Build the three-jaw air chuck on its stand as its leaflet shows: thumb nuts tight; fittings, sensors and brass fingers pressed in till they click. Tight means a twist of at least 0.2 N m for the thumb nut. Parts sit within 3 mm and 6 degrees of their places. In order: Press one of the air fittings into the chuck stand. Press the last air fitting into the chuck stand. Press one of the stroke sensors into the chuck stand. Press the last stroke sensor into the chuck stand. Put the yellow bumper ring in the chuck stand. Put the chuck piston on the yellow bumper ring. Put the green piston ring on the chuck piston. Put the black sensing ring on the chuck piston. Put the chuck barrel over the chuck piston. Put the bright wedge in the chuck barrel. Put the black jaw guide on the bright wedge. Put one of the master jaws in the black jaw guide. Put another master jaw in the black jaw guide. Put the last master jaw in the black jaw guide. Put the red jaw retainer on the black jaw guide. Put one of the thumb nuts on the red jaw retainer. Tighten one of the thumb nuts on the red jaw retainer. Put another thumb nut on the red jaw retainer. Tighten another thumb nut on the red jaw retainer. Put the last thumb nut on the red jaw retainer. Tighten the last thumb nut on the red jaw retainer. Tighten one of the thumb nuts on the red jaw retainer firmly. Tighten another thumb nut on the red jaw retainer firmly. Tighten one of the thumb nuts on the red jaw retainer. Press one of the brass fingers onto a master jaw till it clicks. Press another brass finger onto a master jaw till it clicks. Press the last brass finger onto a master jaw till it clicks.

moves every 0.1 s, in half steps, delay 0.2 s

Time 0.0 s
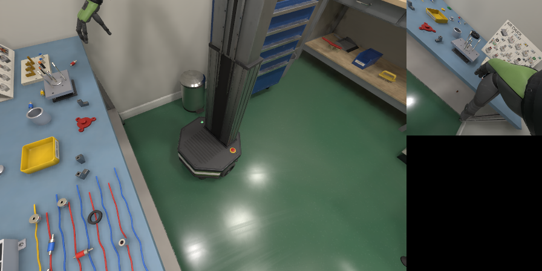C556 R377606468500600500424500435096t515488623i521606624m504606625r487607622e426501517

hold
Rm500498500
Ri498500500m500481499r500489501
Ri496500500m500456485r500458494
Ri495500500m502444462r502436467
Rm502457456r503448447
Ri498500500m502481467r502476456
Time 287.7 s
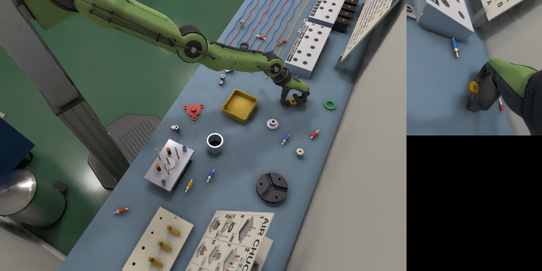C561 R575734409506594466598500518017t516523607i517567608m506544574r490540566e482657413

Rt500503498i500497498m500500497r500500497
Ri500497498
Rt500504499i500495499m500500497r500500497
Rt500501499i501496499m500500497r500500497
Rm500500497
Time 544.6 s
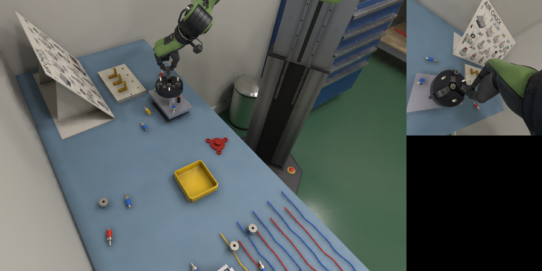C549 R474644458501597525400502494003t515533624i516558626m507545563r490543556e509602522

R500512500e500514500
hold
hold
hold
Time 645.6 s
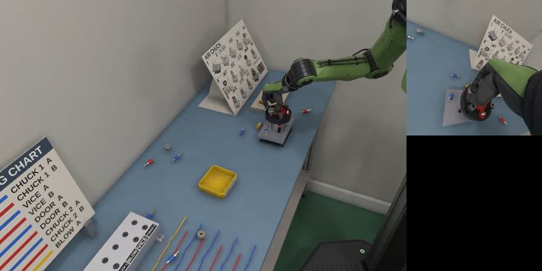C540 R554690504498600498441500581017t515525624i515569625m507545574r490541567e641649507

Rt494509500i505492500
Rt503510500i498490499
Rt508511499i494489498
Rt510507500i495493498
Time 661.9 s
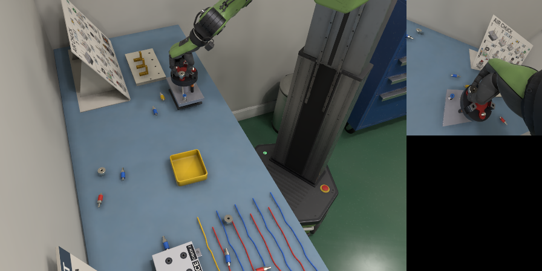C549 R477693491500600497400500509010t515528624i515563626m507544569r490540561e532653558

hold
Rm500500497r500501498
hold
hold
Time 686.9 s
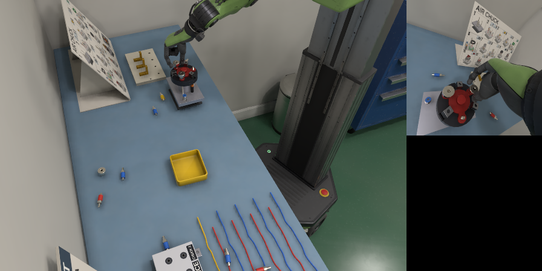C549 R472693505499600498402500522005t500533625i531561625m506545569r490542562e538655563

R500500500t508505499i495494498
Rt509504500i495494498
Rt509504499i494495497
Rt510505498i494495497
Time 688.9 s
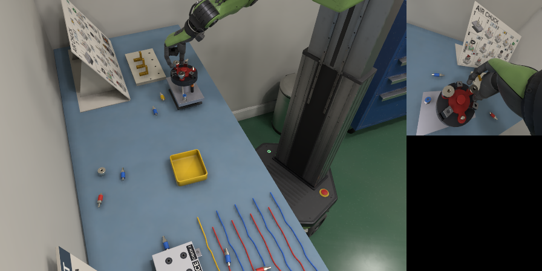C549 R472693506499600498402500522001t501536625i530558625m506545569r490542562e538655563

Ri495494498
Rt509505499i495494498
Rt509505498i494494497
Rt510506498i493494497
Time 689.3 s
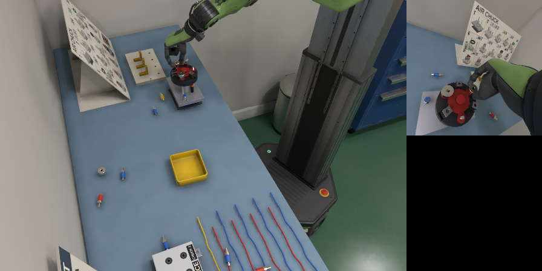C549 R472693506499600498402500521002t503535625i527559625m506545569r490542562e538655563

Rt511507497i493494497
Rt511508497i494493497
Rt510509497i495492497
Rt508510497
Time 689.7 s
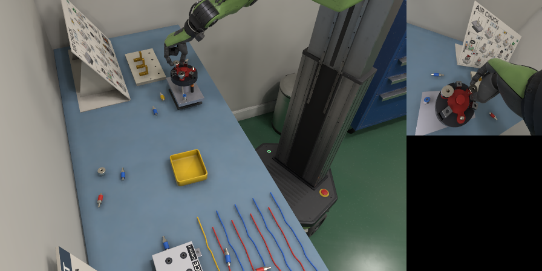C549 R472693506499600498402500521008t509531625i521563625m506545569r490542562e538655563

Rt503499500i497501500
Rt501497499i498505500
Rt500496499i499505500
Rt496498500i504503500
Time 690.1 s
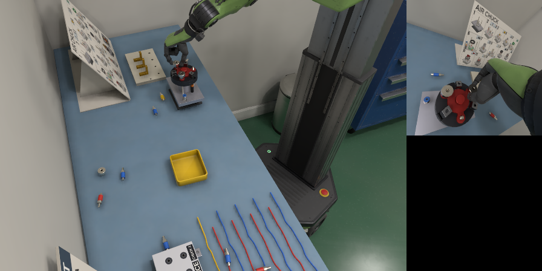C549 R472693506499600498402500521012t515528624i515566625m506545569r490542562e538655564

Rt489501500i511499500
Rt485506500i515495500
Rt486508500i513492500
Rt493509500i506492500
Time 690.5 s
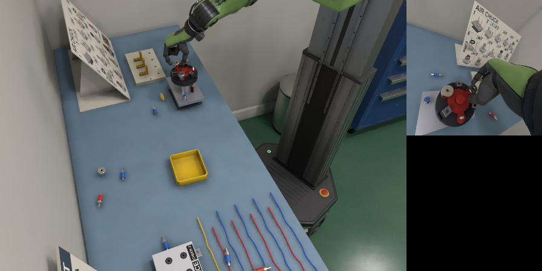C549 R472693506499600498402500521014t507527624i525567625m506545569r490542562e538655563

Rt499511499i498491499
Rt508511499i494490498
Rt509507500i494492498
Rt508505500i495494498
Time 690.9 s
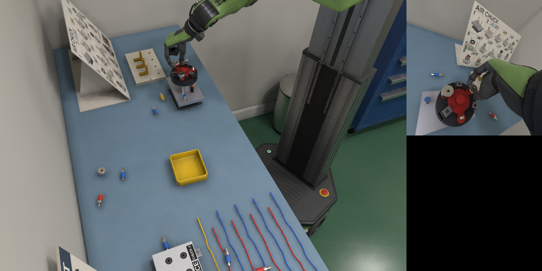C549 R472693506499600498402500522000t501537624i529558625m506545569r490542562e538655563

Rt509504499
Rt510505498i495494497
Rt510505498i494494497
Rt511506498i493494497
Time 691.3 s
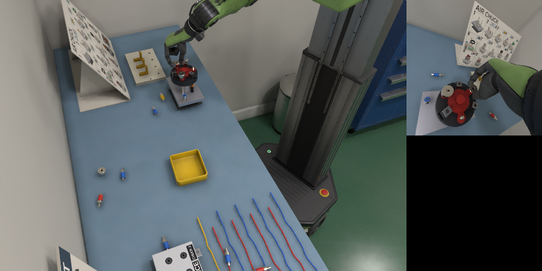C549 R472693506499600498402500521003t504535624i527560626m506545569r490542562e538655563

Rt511507498i493493497
Rt510508497i494492497
Rt509510497i496491497
Rt505500500i497501500
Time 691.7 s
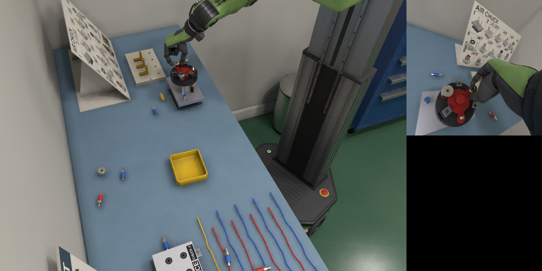C549 R472693506499600498402500521009t511530625i518564625m506545569r490542562e538655563

Rt502498500i498503500
Rt502496500i499505500
Rt498497500i502504500
Rt492499500i508501500
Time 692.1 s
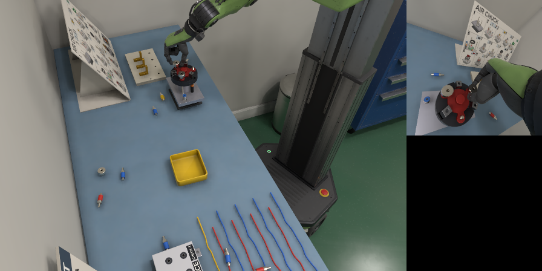C549 R472693506499600498402500521012t515528625i515566626m506545569r490542562e538655563

Rt485504500i513496500
Rt484508500i514492500
Rt491509499i509492499
Rt496511498i502491499
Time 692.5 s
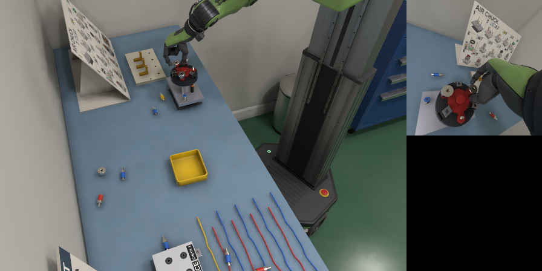C549 R472693506499600498402500521012t506528626i528565626m506545569r490542562e538655563

Rt502512498i495490498
Rt508510499i494490498
Rt508505500i494494498
Rt508505500
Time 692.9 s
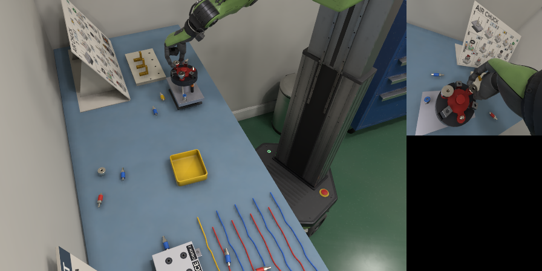C549 R472693506499600498402500521000t502537625i529558625m506545569r490542562e538655563

Rt509504499i494494497
Rt510505498i494494497
Rt511506497i494494497
Rt511507497i494493497
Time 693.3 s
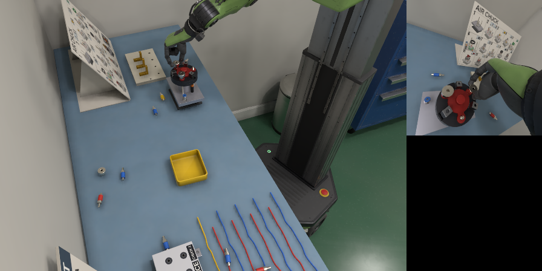C549 R472693506499600498402500521004t505534625i525561626m506545569r490542562e538655563

Rt510508497i494492497
Rt510509497i495492497
hold
Rt503499500i498502500
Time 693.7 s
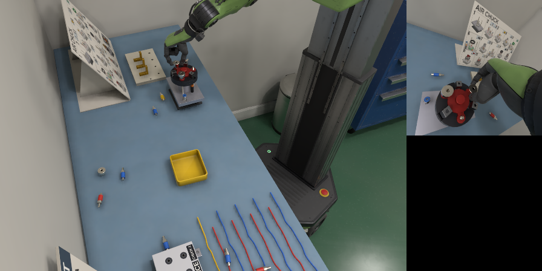C549 R472693506499600498402500521009t512530624i518564625m506545569r490542562e538655563

Rt501496500i498505500
Rt500496500i500505500
Rt494498500i505503500
Rt488502500i512498500
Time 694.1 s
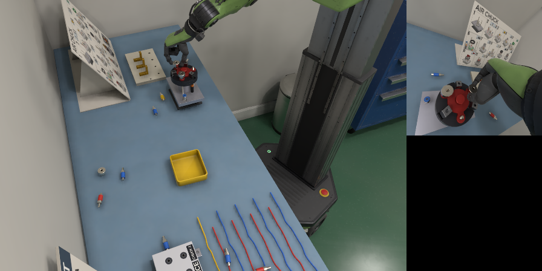C549 R472693506499600498402500521014t516527624i515567625m506545569r490542562e538655564

Rt484507500i515494500
Rt488509500i512491500
Rt493510499i504492499
Rt499512498i497490499
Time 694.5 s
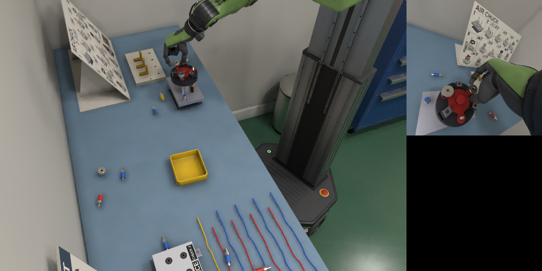C549 R472693506499600498402500522011t505529626i530564625m506545569r490542562e538655563

Rt506511498i493490497
Rt509506500i495493499
Ri495494498
Rt509505499i495494498
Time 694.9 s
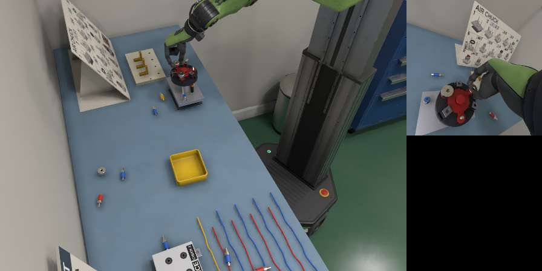C549 R472693506499600498402500521000t502537624i528558625m506545569r490542562e538655563

Rt509505498i494494497
Rt511505498i494494497
Rt511506498i494494497
Rt511508497i494493497
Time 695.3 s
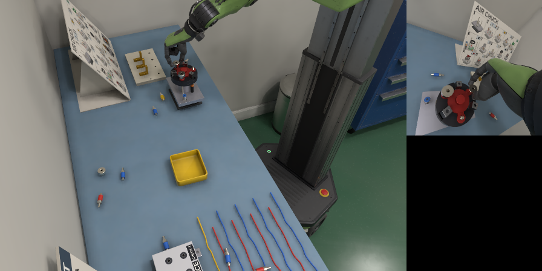C549 R472693506499600498402500521004t505533625i525561626m506545569r490542562e538655563

Rt510509497i494492497
Rt509510497
Rt504500500i497501500
Rt502497500i498504500
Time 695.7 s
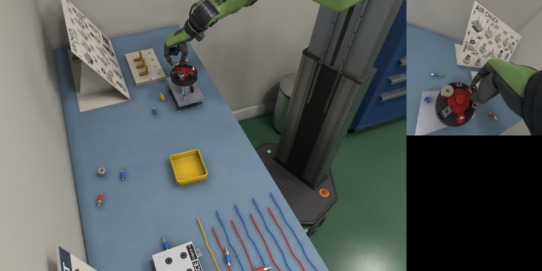C549 R472693506499600498402500521010t513530625i517564625m506545569r490542562e538655563

Rt501496499i499505500
Rt497497500i503503500
Rt490500500i509500500
Rt485505500i514495500
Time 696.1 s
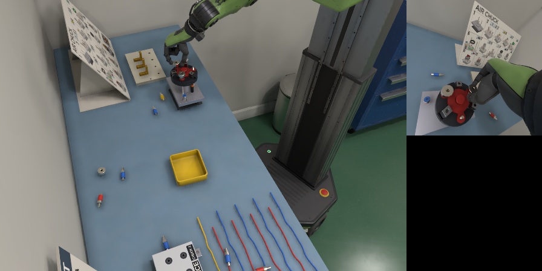C549 R472693506499600498402500521015t515526624i515568625m506545569r490542562e538655563

Rt485508500i514493500
Rt492509499i508492499
Rt497511499i500491499
Rt503513498i494490498
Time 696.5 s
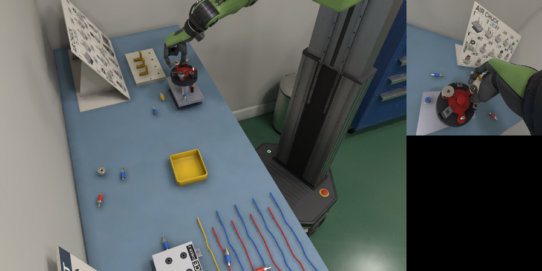C549 R472693505499600498402500522008t504530626i532562625m506545569r490542562e538655563

Rt507510499i493490498
Rt508506499i495494498
Rt508505499i495494498
Rt510505498i495494497
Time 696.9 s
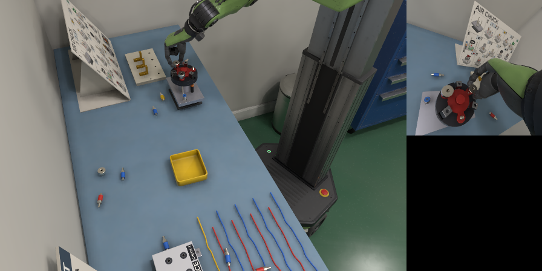C549 R472693506499600498402500521000t502536625i528558626m506545569r490542562e538655563

Rt510505498i494494497
Rt511506498i494494497
Rt510507498i493493497
Rt510509497i494492497
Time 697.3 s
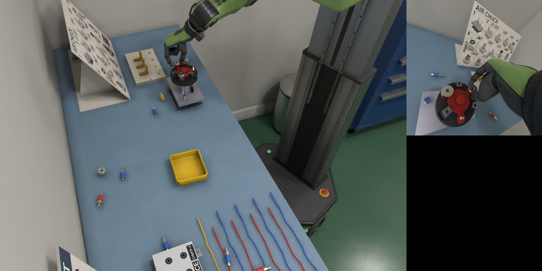C549 R472693506499600498402500521006t506532625i524561626m506545569r490542562e538655563

Rt509510497i495491497
hold
Rt503498500i498503500
Rt501496499i499505500
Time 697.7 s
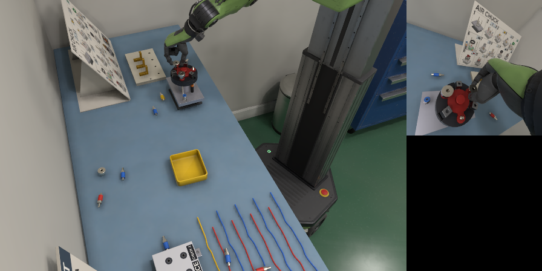C549 R472693506499600498402500521010t514530625i516564625m506545569r490542562e538655563

Rt499496499i501505500
Rt493498500i507502500
Rt487503500i513498500
Rt484507500i514493500
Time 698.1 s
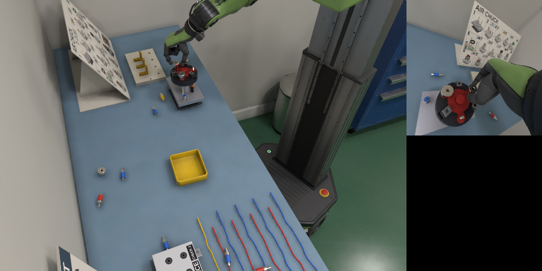C549 R472693506499600498402500521016t515526624i516568625m506545569r490542562e538655563

Rt489509500i510492500
Rt495510499i503491499
Rt500513498i496490498
R500502504t507512498i494490497
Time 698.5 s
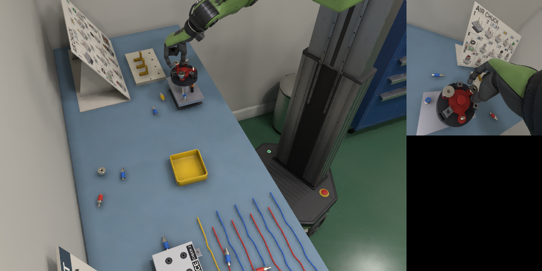C549 R472693505499600498402500522008t504530626i531562626m506545569r490542562e538655563

Rt508506499i495494498
Rt508505499i495494498
R500500500t509505499i495494498
Rt509505499i494494498
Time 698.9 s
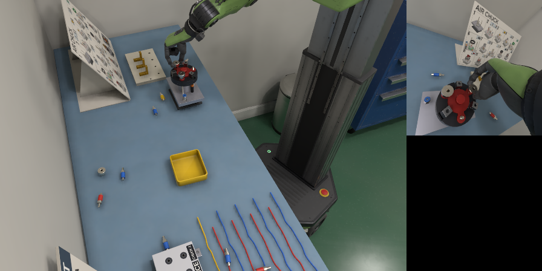C549 R472693506499600498402500521001t503536624i528558625m506545569r490542562e538655563

Rt510506498i493494497
Rt511507498i493494497
Rt511508497i494493497
Ri495492497
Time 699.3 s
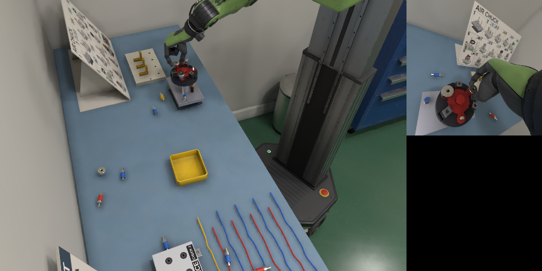C549 R472693506499600498402500521007t507532625i523562626m506545569r490542562e538655563

Rt508510497
Rt503499500i497501500
Rt501497499i498504500
Rt500496499i499505500
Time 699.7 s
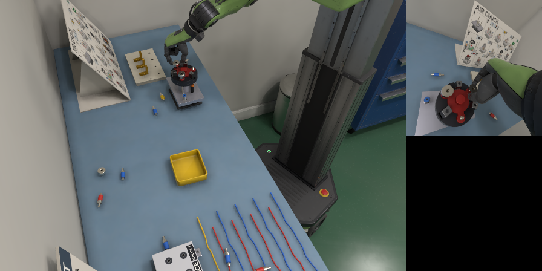C549 R472693506499600498402500521010t515529625i516564625m506545569r490542562e538655563

Rt496498500i504503500
Rt489501500i511500500
Rt485506500i515495500
Rt486508500i513492500
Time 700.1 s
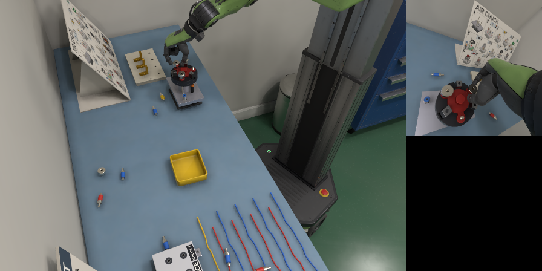C549 R472693506499600498402500522016t511526624i519568626m506545569r490542562e538655563

Rt493509499i506492499
Rt498511499i498491499
Rt505512498i494490497
Rt508507500i494492498
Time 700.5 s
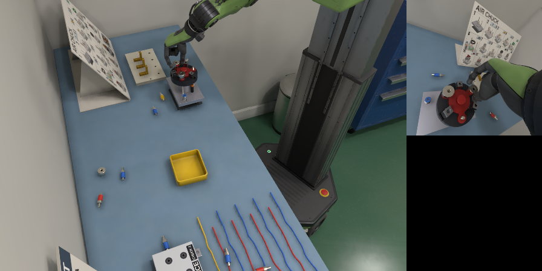C549 R472693506499600498402500522004t501533625i531560625m506545569r490542562e538655563

Rt508505499i495494498
Rt508505499i495494498
Rt509505499i495494498
Rt510506498i494494497
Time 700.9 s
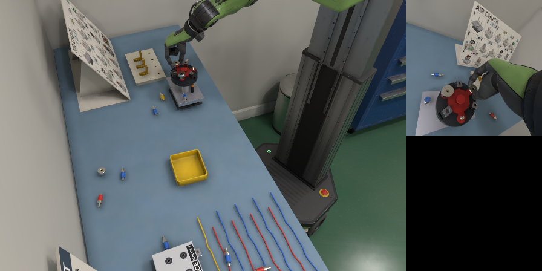C549 R472693506499600498402500521002t503535625i527560625m506545569r490542562e538655563

Rt510506498i493494497
Rt511507497i493493497
Rt510509497i494492497
Rt509510497
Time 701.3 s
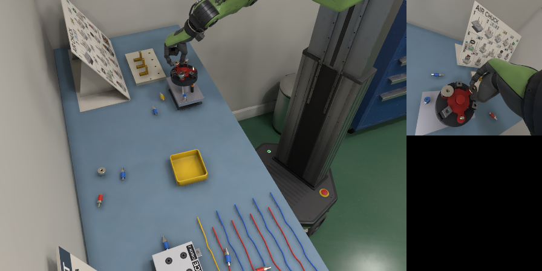C549 R472693506499600498402500521008t508531625i521563626m506545569r490542562e538655563

Rt504500500i497501500
Rt502498499i498503500
Rt501496499i499505500
Rt498497500i502504500
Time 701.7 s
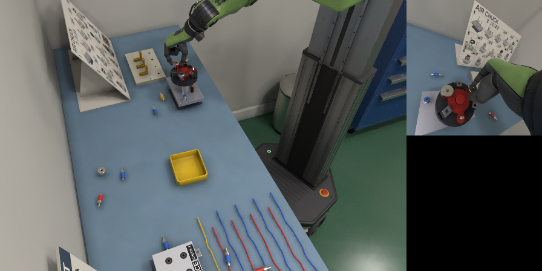C549 R472693506499600498402500521011t515529625i515565625m506545569r490542562e538655563

Rt492499500i508501500
Rt486504500i513496500
Rt485508500i514492500
Rt490509500i509492500
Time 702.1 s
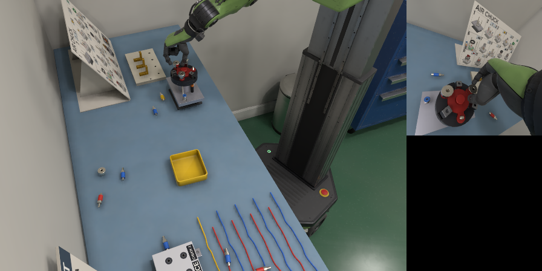C549 R472693506499600498402500521016t511526624i520568625m506545569r490542562e538655563

Rt496511499i502492499
Rt501513498i495490498
Rt508510498i494490497
Rt508505499i495493498
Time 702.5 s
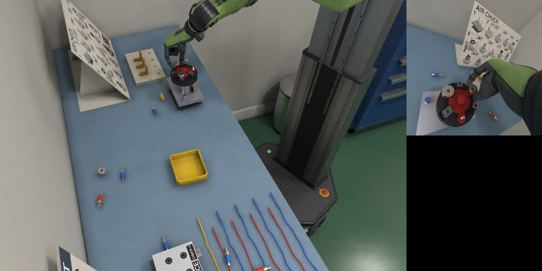C549 R472693506499600498402500522001t500535625i531559625m506545569r490542562e538655563

Rt508505499i495494498
Rt509504499i494494497
Rt510505499i494495497
Rt511506498i494494497
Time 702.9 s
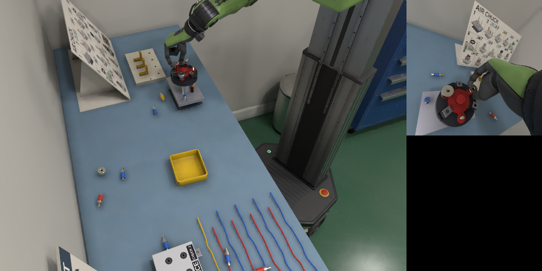C549 R472693506499600498402500521002t503535624i528559626m506545569r490542562e538655563

Rt511507497i494493497
Rt510508497i493493497
Rt509509497
Rt508510497
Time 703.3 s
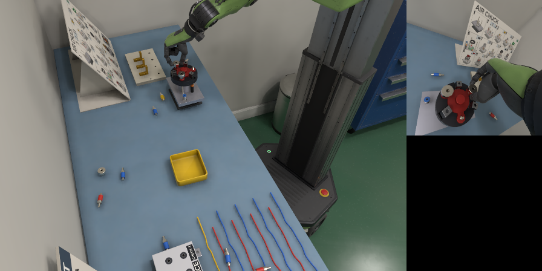C549 R472693506499600498402500521009t511530624i520563625m506545569r490542562e538655563

Rt503499500i498502500
Rt502496500i498505500
R500500498t500496500i500505500
Rt494498500i505503500
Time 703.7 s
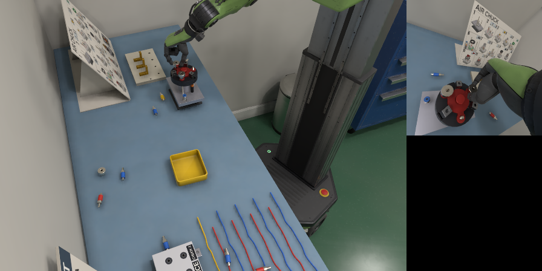C549 R472693506499600498402500521012t515528625i515566625m506545569r490542562e538655564

Rt488502500i512498500
Rt484507500i514494500
Rt488509500i511492500
Rt494509499i504492499
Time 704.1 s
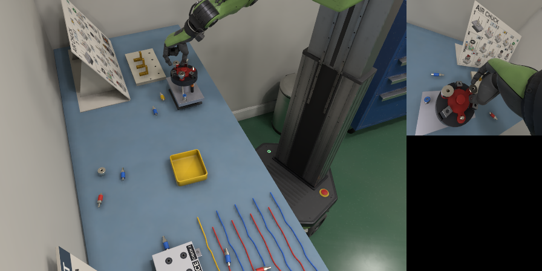C549 R472693506499600498402500521015t508527625i523568625m506545569r490542562e538655563

Rt499512498i497490499
Rt506511498i494489498
R500500502t509506500i495493499
hold
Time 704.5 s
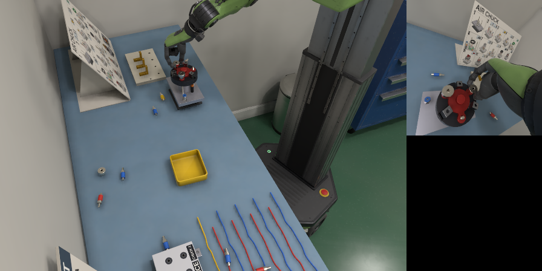C549 R472693506499600498402500522000t501536625i529558625m506545569r490542562e538655563

R502500500t509505499i495494497
Rt509505498i494494497
Rt510505498i493494497
Rt510506498i493493497
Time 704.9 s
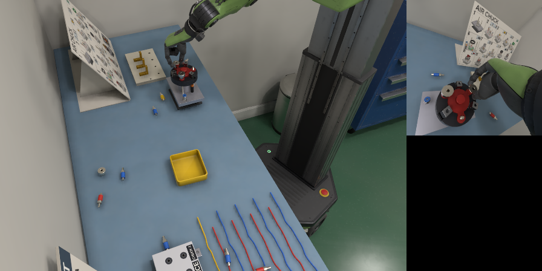C549 R472693506499600498402500521004t505534625i526561626m506545569r490542562e538655564

Rt511508497i494493497
Rt510509497i495492497
hold
Rt503499500i497501500
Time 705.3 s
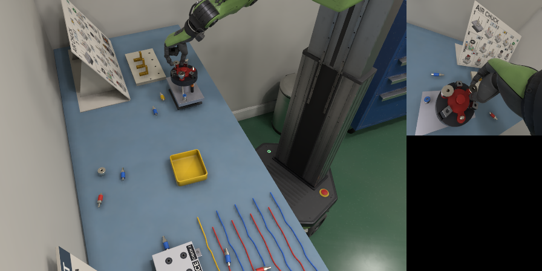C549 R472693506499600498402500521009t511531625i519564626m506545569r490542562e538655564

Rt501497500i498504500
Rt501496500i499505500
R500500498t497497499i503503499
Rt490500500i509500500
